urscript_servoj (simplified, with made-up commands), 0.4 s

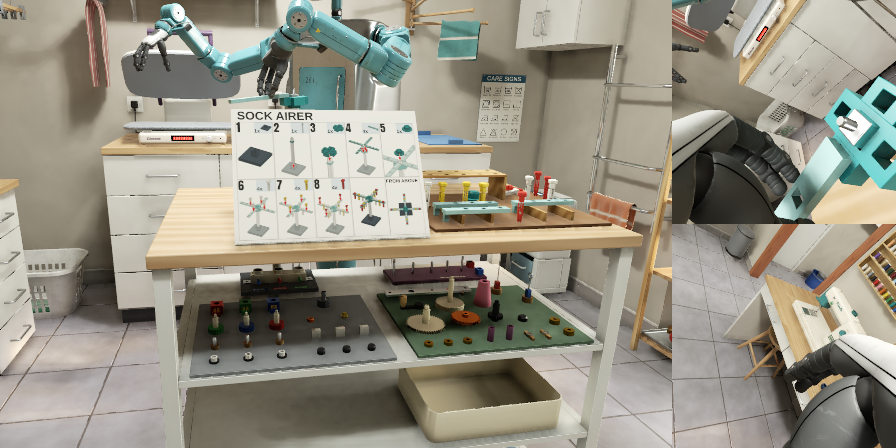R joints 13 71 32 98 74 -96 -2, 389 -552 1240, 0 0 -100, 100 0 0, 96, tips 15 -12 123, 21 106 124, 4 106 125. L joints 73 31 -49 83 97 -88 -71, 510 122 1174, 27 -10 -96, 37 93 0, 32, tips 15 -23 124, 24 -70 125, 7 -70 126. Torso joints 429. Base. Camera 1560 1115 1208, -78 -56 -27, -59 81 2
right: servoj([0.2305, 1.2404, 0.5567, 1.7188, 1.2888, -1.6788, -0.0307])
right: rq_move(0)
right: set_thumb([0.015, -0.012, 0.123])
right: set_index([0.021, 0.106, 0.124])
right: set_middle([0.004, 0.106, 0.125])
left: servoj([1.2655, 0.5413, -0.8526, 1.4441, 1.6850, -1.5429, -1.2323])
left: rq_move(171)
left: set_thumb([0.015, -0.023, 0.124])
left: set_index([0.024, -0.070, 0.125])
left: set_middle([0.007, -0.070, 0.126])
set_torso([0.429])
set_base([0.000, 0.000, 0.0000])

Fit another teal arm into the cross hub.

right: servoj([0.2299, 1.2397, 0.5585, 1.7200, 1.2885, -1.6800, -0.0305])
left: servoj([1.3036, 0.5521, -0.8329, 1.4712, 1.7029, -1.5726, -1.1731])
left: rq_move(170)
left: set_index([0.024, -0.071, 0.125])
